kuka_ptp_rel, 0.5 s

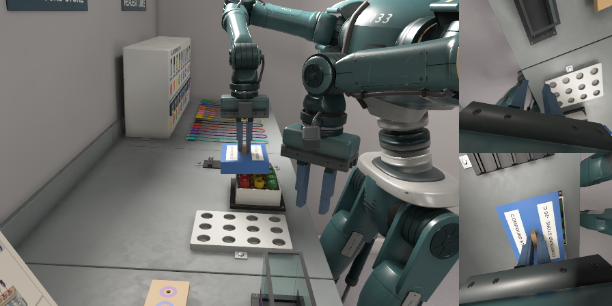R joints 102 29 -113 119 -85 67 7, 349 -72 122, -5 5 -100, -98 18 6, 8. L joints 113 73 -123 137 -94 78 -73, 305 272 137, 0 0 -100, 71 -70 0, 30. Torso joints 465. Base. Camera 556 856 426, -17 -93 -32, -99 16 5

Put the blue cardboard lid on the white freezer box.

R: PTP_REL {A1 -2.46, A2 -2.36, A3 -1.51, A4 1.98, A5 -3.34, A6 -2.49, A7 4.97}
R: GRIP(0.5)
L: PTP_REL {A1 -0.05, A2 0.04, A3 -0.07, A4 0.02, A5 -0.12, A6 -0.07, A7 0.00}
